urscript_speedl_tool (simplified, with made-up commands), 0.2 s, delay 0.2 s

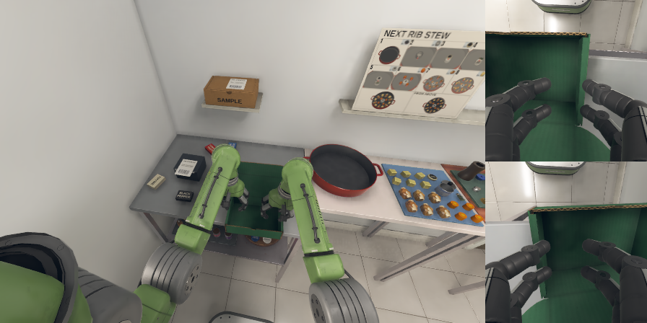R 119 655 357, -15 99 4, -98 -15 13, 37, tips 18 -26 146, 18 27 147, -18 26 146, -18 -27 147. L -32 650 394, 7 100 -1, -99 7 14, 36, tips 18 26 147, 18 -26 147, -18 -26 146, -18 26 147. Base. Camera 752, 0 72 69, 100 0 0

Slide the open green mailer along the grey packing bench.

right: speedl(in_tool([0.023, -0.052, -0.012, -0.29, -0.21, -0.02]), a=5)
right: rq_move(183)
right: set_thumb([0.000, 0.000, 0.000])
right: set_index([0.000, 0.000, 0.000])
right: set_middle([0.000, 0.000, 0.000])
right: set_ring([0.000, 0.000, 0.000])
left: speedl(in_tool([0.001, -0.002, -0.001, 0.00, 0.00, 0.00]), a=5)
left: rq_move(182)
left: set_thumb([0.000, 0.000, 0.000])
left: set_index([0.000, 0.000, 0.000])
left: set_middle([0.000, 0.000, 0.000])
left: set_ring([0.000, 0.000, 0.000])
set_base([0.000, 0.000, 0.00])
